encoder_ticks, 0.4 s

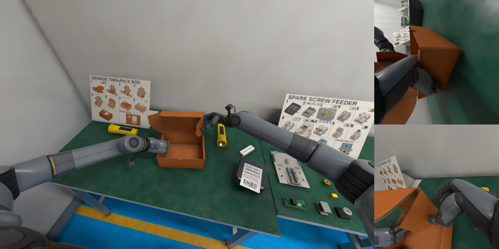R joints 58 44 -64 84 95 -29 53, 661 17 954, -24 81 -53, 96 14 -22, 45, tips 17 14 123, 26 75 125, 6 76 125, -15 77 121. L joints 27 69 -57 92 -71 17 73, 572 220 835, 67 10 -74, -6 100 8, 4, tips 15 -35 123, 24 -56 123, 6 -55 123, -13 -54 120. Torso joints 683. Base. Head 9 43. Camera 129 13 1443, 72 12 -68, 16 -99 0
2707,2549,1318,3005,3124,1714,2652,45,17,14,123,26,75,125,6,76,125,-15,77,121,2358,2832,1402,3095,1239,2239,2879,4,15,-35,123,24,-56,123,6,-55,123,-13,-54,120,683,0,0,2048,2152,2537

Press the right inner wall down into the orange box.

2712,2625,1308,3084,3092,1656,2553,46,17,15,123,27,77,124,6,77,125,-15,78,121,2345,2816,1412,3082,1253,2248,2847,0,20,-60,113,23,-47,119,6,-50,121,-13,-53,119,682,0,0,2048,2153,2537
